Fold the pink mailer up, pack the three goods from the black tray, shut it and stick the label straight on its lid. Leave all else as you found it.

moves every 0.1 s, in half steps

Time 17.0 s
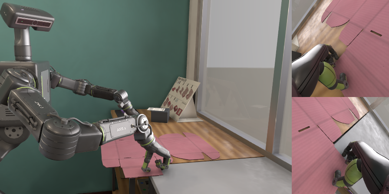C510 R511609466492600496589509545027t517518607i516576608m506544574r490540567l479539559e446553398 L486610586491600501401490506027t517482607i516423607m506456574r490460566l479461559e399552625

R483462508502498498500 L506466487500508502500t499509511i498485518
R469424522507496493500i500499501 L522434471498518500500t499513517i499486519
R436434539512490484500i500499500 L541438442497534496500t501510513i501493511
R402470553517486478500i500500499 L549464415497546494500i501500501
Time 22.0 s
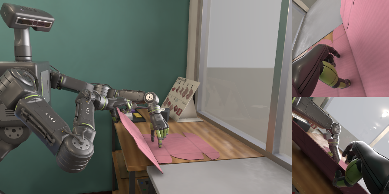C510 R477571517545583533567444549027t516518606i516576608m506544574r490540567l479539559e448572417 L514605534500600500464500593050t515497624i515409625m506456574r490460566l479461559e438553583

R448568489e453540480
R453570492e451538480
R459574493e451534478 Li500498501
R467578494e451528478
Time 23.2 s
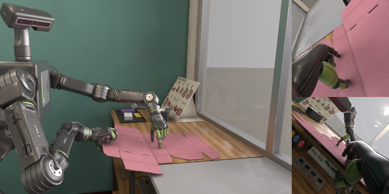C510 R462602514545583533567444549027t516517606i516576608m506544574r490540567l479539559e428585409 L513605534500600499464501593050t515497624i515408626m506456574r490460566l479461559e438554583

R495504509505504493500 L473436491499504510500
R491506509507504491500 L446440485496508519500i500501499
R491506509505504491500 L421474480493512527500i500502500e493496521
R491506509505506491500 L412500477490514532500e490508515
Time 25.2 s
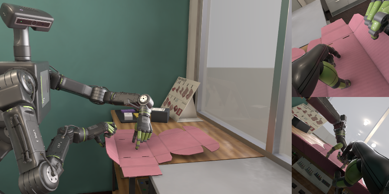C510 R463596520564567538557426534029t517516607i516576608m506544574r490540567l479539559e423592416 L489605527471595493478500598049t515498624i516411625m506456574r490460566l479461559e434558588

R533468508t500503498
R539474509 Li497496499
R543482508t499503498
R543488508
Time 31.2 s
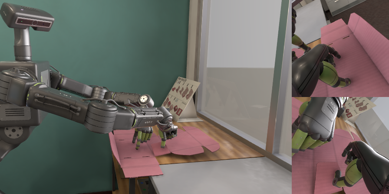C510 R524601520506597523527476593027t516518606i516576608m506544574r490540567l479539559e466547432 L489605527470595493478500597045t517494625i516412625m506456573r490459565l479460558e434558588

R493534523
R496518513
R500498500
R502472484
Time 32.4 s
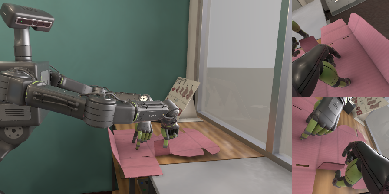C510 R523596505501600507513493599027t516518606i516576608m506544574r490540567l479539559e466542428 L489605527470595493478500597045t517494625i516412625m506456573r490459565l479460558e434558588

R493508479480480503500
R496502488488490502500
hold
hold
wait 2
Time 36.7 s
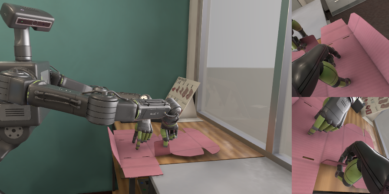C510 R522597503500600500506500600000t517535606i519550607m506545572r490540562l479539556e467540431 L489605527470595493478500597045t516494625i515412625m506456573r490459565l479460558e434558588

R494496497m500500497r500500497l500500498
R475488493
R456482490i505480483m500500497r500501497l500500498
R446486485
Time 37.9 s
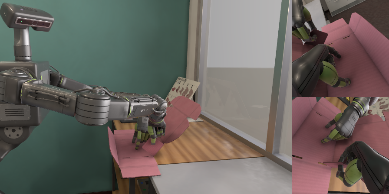C510 R510594500500600500506500600000t515536606i520550608m507546564r490542556l478541551e463537419 L489605527470595494478500598045t517494625i517412625m506456573r490459565l479460558e434558588

R538502509
R523500503
hold
hold
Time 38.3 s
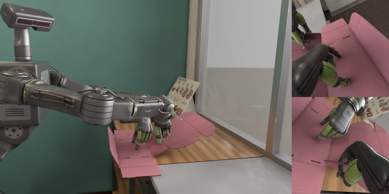C510 R515594501499600500506500600000t514536606i520549608m507545563r490543556l478542551e465538424 L489605527470595494478500598045t517494625i517412625m506456573r490459565l479460558e434558588

Rt507519487i504482485
Rt503509495i502491494
Rt500499500i500500501
Rt500497500i500502501
Rt501495500i500504501
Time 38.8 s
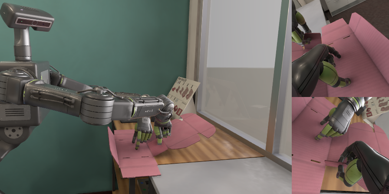C510 R515594501500600500506500600000t514534606i519551609m507545563r490543556l478542551e465538423 L489605527470595494478500598045t517494625i517412625m506456573r490459565l479460558e434558588

Rt501488499i498517499m500499504r500499502l500499501
Rt500480503i497524499r500498506l501498505
Rt500487502i497521499m500499509r500498504l500499503
Rt500494499r500497504l501498505
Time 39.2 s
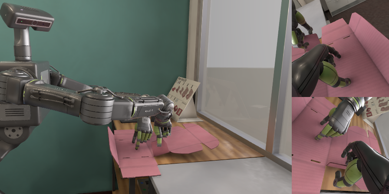C510 R515594501500600500506500600026t514517609i517572608m507543568r490541560l478540555e465538423 L489605527470595494478500598045t517494625i517412625m506456573r490459565l479460558e434558588

Rt501500498m500500506r500498504l500500503
Rt502501499
Rl501500502
Rt501500500r500500502l501500501
hold
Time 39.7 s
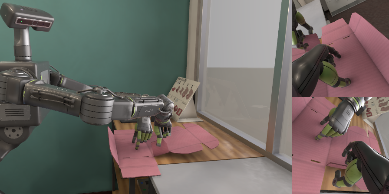C510 R515594501500600500506500600028t516517607i516576608m507543574r490539565l479540558e465538423 L489605527470595494478500598045t517494625i517412625m506456573r490459565l479460558e434558588

Rr500501501l500499501
Rr500501501
R497466494502506500500
R494424485508514497500e488464457
R487418463514530496500e472458423
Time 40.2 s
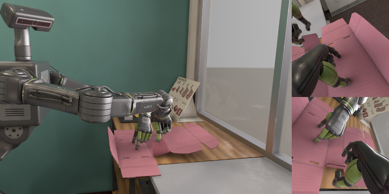C510 R515586499501600503511497599028t516517607i516576608m507543574r490540566l478539559e464534419 L489605527470595494478500598045t517494625i517412625m506456573r490459565l479460558e434558588

R479444446522546495500
R454470441524548495500
R425486449520542495500
R401502471512528498500
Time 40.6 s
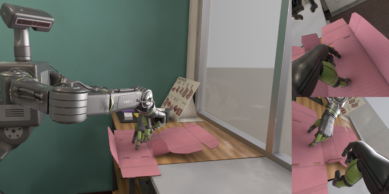C510 R505578488509598516543482588028t516517607i516576608m507543574r490540566l478539559e450530396 L489605527470595494478500598045t517495625i517412625m506456573r490459565l479460558e434558588

R388514493504512501500
R385522503
R387526503498502502500e468504474
R385526501496502503500
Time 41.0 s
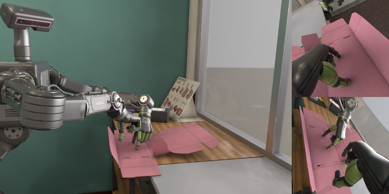C510 R480583487510598516549481585028t516517607i516576608m507543574r490540566l478539559e440531387 L489605527470595494478500598045t517494625i516412625m506456573r490459565l479460558e434558588

R387522501498502502500
R421516500
R470506502
R496500503498500502500
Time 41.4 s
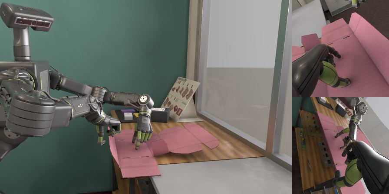C510 R464586487510598516550482585028t516517607i516576608m507543574r490540566l478539559e436533384 L489605527470595494478500598045t516494625i516412625m506456573r490459565l479460558e434558588

hold
R503500504
R496520503500502500500
R488548500500504500500
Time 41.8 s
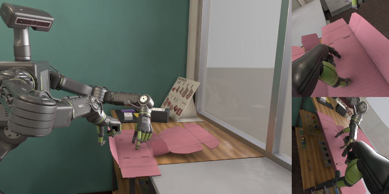C510 R463588487509598515551482584028t516517607i516576608m507543574r490540566l478539559e436534384 L489605527470595494478500598045t516494625i516412625m506456573r490459565l479460558e434558588

R490562499
R500562500
R518542500
R538514499
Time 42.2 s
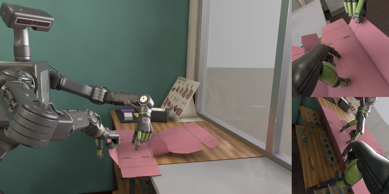C510 R464601486509598515552483584028t516517607i516576608m507543574r490540566l478539559e436540385 L489605527470595494478500598045t516494625i516412625m506456573r490459565l479460558e434558588

R548494500498494500500
R549482504498486500500e519470510
R546474516500480500500e529466518
R542474527500476500500e536468528
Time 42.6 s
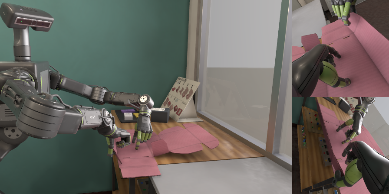C510 R474598487507599515544483588028t517517607i516576608m507543574r490540566l478539559e441535388 L489605527470595494478500598045t516494625i516412625m506456573r490459565l479460558e434558588

R531476538500472500500
R520478548500470498500t499501499
R507482554500472498500
R493488553500472500500t499502499
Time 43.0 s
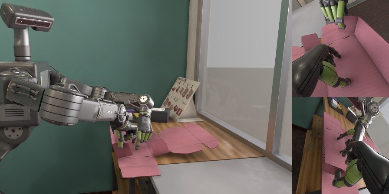C510 R479594495505598517526483595028t516517607i516576608m507543574r490540566l478539559e450530396 L489605527470595494478500598045t517494625i516412625m506456573r490459565l479460558e434558588

R480494551500472500500
R472502548500472500500
R465508543500472500500
R461512537500472500500t501500500
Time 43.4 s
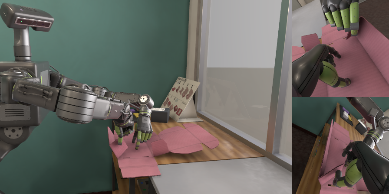C510 R473594507501598517502483598027t515518606i516576608m507543574r490540566l478539559e456532405 L489605527470595494478500598045t517494625i516412625m506456573r490459565l479460558e434558588

R459514528500476500500e516508528
R460516519500478500500
R473512512500484500500
Rt501500500
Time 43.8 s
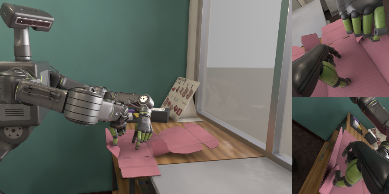C510 R466597511498598517486483597027t516518606i516576608m507543574r490540566l478539559e459534409 L489605527470595494478500598045t517494625i516412625m506456573r490459565l479460558e434558588

R516488496500510500500
R541472489500524500500
R550458481500528500500
R547448476500526500500t500499500
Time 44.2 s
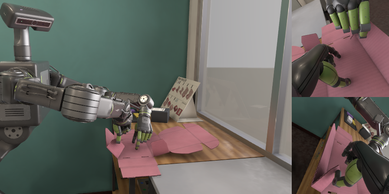C510 R471593509500598517497483598027t517518606i516576608m507543574r490540566l478539559e457531406 L489605527470595494478500598045t517494625i516412625m506456573r490459565l479460558e434558588

R539436473500524500500
R531424474500520500500e480460470
R518442482500512500500
R507476493
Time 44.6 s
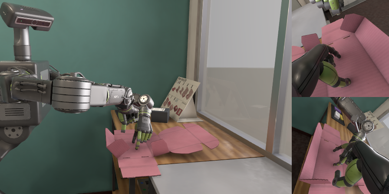C510 R480578503503598518513482597028t517517606i516576608m507543574r490540566l478539559e453524401 L489605527470595494478500598045t517494625i516412625m506456573r490459565l479460558e434558587

hold
hold
hold
R501510449506500499500
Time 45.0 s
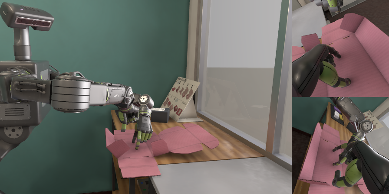C510 R480577503503598518514482597028t517517606i516576608m507543574r490540566l478539559e453524401 L489605527470595494478500598045t517494625i516412625m506456573r490459565l479460558e434558587

R503522397512500498500
R502528375516500498500
R504532376516500498500
R511544384512502500500
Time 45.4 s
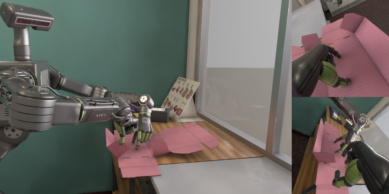C510 R480582482504596527513473595028t517517606i516576608m507543574r490540566l478539559e434531383 L489605527470595493478500598046t517495625i516412625m506456573r490459565l479460558e434558588

R516558395510506499500
R521568402510508499500
R521568411510508499500
R513542446
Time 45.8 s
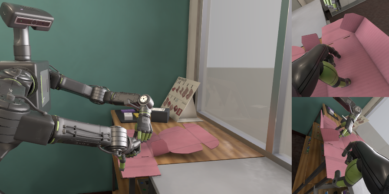C510 R484597456507593536518463591028t517517606i516576608m507543574r490540566l478539559e423534377 L489605527470595493478500598046t517495625i516412625m506456573r490459565l479460558e434558588

R506514483500502498500
hold
R499498504
hold
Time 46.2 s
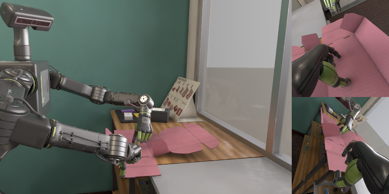C510 R485599454508593536519463591028t517517606i516576608m507543574r490540566l478539559e422535376 L489605527470595494478500598046t517495625i516412625m506456573r490459565l479460558e434558588

hold
R501522504
R501546506
R499554510e524514513
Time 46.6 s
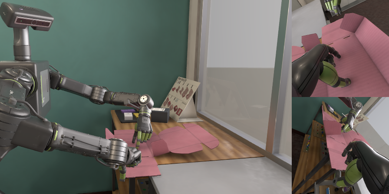C510 R485604454508593536519463591028t517517606i516576608m507543574r490540566l478539559e424537377 L489605527470595494478500598046t517495625i516412625m506456573r490459565l479460558e434558588

R500546514e520514512
R499526526500500500500e515516510
R493508539e511516509
R493486541
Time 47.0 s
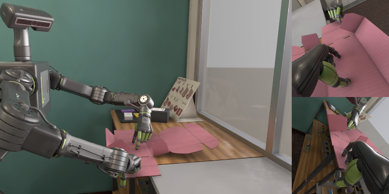C510 R485611458508593537519463591028t517517606i516576608m507543574r490540566l478539559e428540380 L489605527470595493478500598046t517495625i516412625m506456573r490459565l479460558e434558588

R496470535
R500448528
R503430524
R506420528t499500500
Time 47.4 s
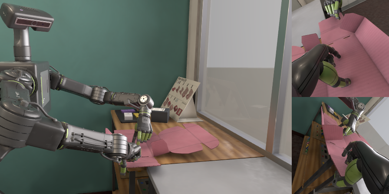C510 R484600466508593536519463591028t517517607i516576608m507543574r490540566l478539559e428537380 L489605527470595493478500598046t517495625i516412625m506456573r490459565l479460558e434558588

R505418538
R502422548t499501500
R499428555
R494438563e528478514
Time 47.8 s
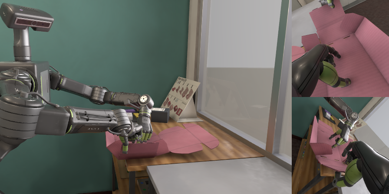C510 R485584475508593536519463591028t516517607i516576608m507543574r490540566l478539559e431533381 L489605527470595493478500598046t517495625i516412625m506456573r490459565l479460558e434558588

R491448570502500500500e535478522
R487458570
R485470569
R487478566
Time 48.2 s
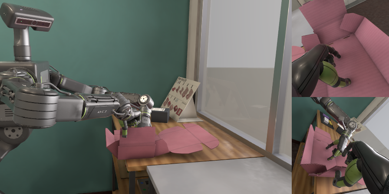C510 R483575490508593537519463591027t516517607i516576608m507543574r490540566l478539559e439529386 L489605527470595493478500598046t517495625i516412625m506456573r490459565l479460558e434558588

R488482562
R491488539t501501499
R497494508
R506496469
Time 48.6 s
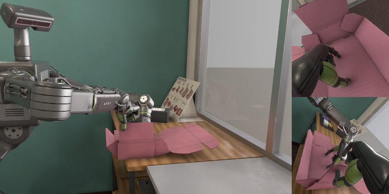C510 R481572498508593537519463591027t516518606i516576608m507543574r490540566l478539559e444527390 L489605527470595493478500598046t517495625i516412625m506456573r490459565l479460558e434558588

R512490440
R516474423t500499500
R514462425
R508470455
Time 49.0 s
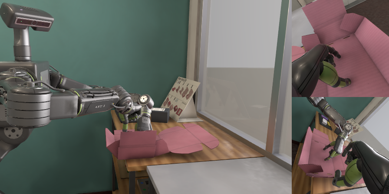C510 R484567482508592537519462591027t517518606i516576608m507543574r490540566l478539559e434528382 L489605527470595493478500598046t517495625i516412625m506456573r490459565l479460558e434558588

hold
R502498502498500500500
hold
R501500508496498503500t499495504i499505505e511492505 L497512508t498499500i499504497
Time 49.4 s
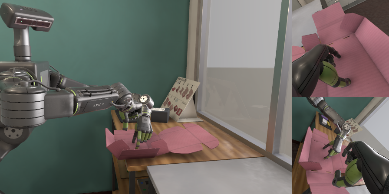C510 R484566481508593537519462591027t517518606i516576608m507543574r490540566l478539559e433528382 L489605527470595493478500598046t517495625i516412625m506456573r490459565l479460558e434558588

R511500535483488510500t499491512i499513516 L500476518502496498500t499486500i500516496m500500499r500500499l500500499
R520502564470474520500t499487517i499513516 L507440535499490492500t500471497i502530493m500500497r500500497l500500498
R523510582463468525500t500491513i500508510e614474616 L519436566497482480500t503461491i504534488
R519518586461468525500t501495506e607474637 L526462593496474470500t502470492i503523490m500500497r500500497l500500498
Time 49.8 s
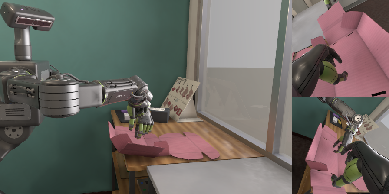C510 R488568491490598519507482598047t516505623i515591625m507543574r490540566l478539559e451524398 L492596535478597492471501596006t517469623i518440618m506456570r490459562l479460557e431555596

R514534589465470523500t501498502e587490644 L530478605494472467500t499524499i498483491m500500504r500501504l500501503e445498574
R510554589472474520500e567512642 L534486604496472466500t499528495i497476494
R504572580484484514500e546532621 L540492602494470471500t499523487
R497584571495490509500t498499500e526544593 L545504597493470477500t499505486
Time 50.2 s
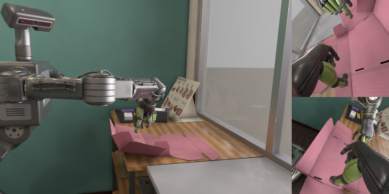C510 R490579510472596495489502599049t517503625i515591625m507543574r490540566l478539559e467526427 L501594557504599485452515586028t517484615i516425608m506456574r490460566l479461559e419555610

R494588563501494504500 L554512592494474485500t500493498i501506498m500500499r500499499l500499499
R495582557500496502500t499500500 L555520582493478491500t500490509i502514495m500500497r500500497l501500498
R496550535502498502500 L535512548495486495500t500503504i500499500m500501500r499500500l501500500
R497516510502500500500 Lt500504494m500500501r500500501l500500501
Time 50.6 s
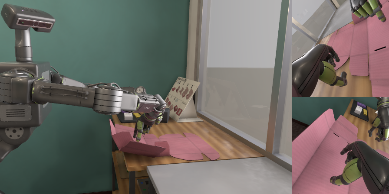C510 R490595521469595494485502599049t515503625i515591625m507543574r490540566l478539559e469536441 L512597573514597481441524577018t516477615i518433605m506456572r490460564l479461558e419557610

Lt500505492
hold
L498498498t500500498
hold
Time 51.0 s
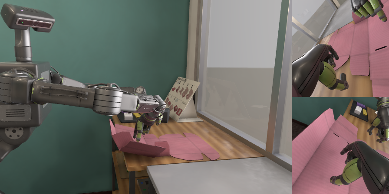C510 R490596521470595494485501599049t515503625i515591625m507543574r490540566l478539559e469536440 L513597574515597481440524576027t517483608i516424607m506456574r490460566l478461560e419557610

hold
R499498496
hold
hold
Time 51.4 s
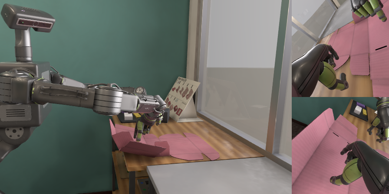C510 R490596521470595494485501599049t515503625i515591625m507543574r490540566l478539559e469536440 L513597574515597481440524576027t517482607i516424607m506456574r490460566l478461560e419557610

hold
R498512498
R498528498
R496534501
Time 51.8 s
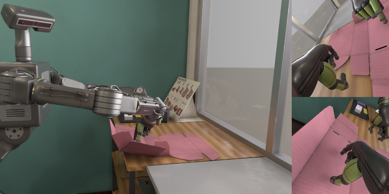C510 R490599521470595494486501599049t515503625i515591625m507543574r490540566l478539559e469538441 L513597574515597481440524576027t517482607i516424607m506456574r490460566l478461560e419557610

R496532501
R496532499e500512512
R498530498e500512514
R498520498
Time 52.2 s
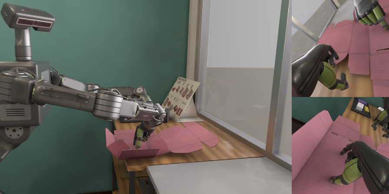C510 R490604522470595495485500599049t515503625i516590625m507543574r490540566l478539559e469540442 L513597574515597481440524576027t517482607i516424607m506456574r490460566l478461560e419557610

hold
Ri499502500
Rt499501500i498503500
L500502498
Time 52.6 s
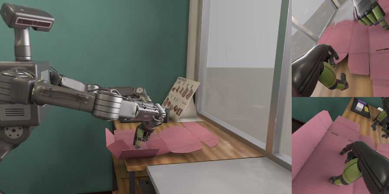C510 R490604522470595496486500599049t516502624i516589625m507543574r490540566l478539559e469540442 L513597574515597481440524576027t517482607i516424607m506456574r490460566l478461560e419557609

Rt498502500 L500522498
Ri497504500 L500542498
L499548494
L500540486
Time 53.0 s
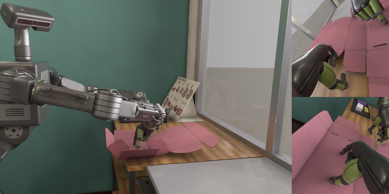C510 R490604522470595496485500599049t516502624i516589626m507543574r490540566l478539559e469541442 L513603573515597481440524576027t517482607i516424607m506456574r490460566l478461560e419560607

Ri497505499 L504524471
L507504463
Rt498502500 L504482465t500500499
Ri497506499 L500464472
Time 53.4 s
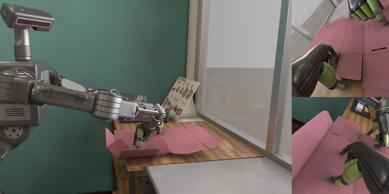C510 R490604522470595496485499599049t516502624i515589626m507543574r490540566l478539559e469541442 L513607566515597481440524576027t516483607i516425607m506456574r490460566l478461560e420562605

Rt498503500 L499450478e502478512
Ri497506499 L499446478e504474512
L504450471t499500500
Ri497507499 L507460463
